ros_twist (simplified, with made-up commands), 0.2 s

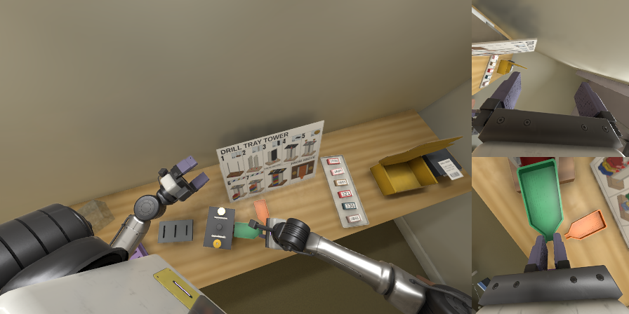R 272 -56 120, -18 33 -93, 88 47 0, 14. L 293 235 317, 96 -26 4, 3 27 96, 94. Base. Camera 208 32 866, 32 22 -92, 56 -83 0

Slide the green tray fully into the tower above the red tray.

right_twist: {linear: {x: -0.009, y: 0.013, z: -0.003}, angular: {x: 0.00, y: 0.00, z: 0.00}}
right_gripper: {position: 0.000}
left_twist: {linear: {x: 0.000, y: 0.000, z: 0.000}, angular: {x: 0.00, y: 0.00, z: 0.00}}
left_gripper: {position: 0.094}
cmd_vel: {linear: {x: 0.000, y: 0.000}, angular: {z: 0.00}}
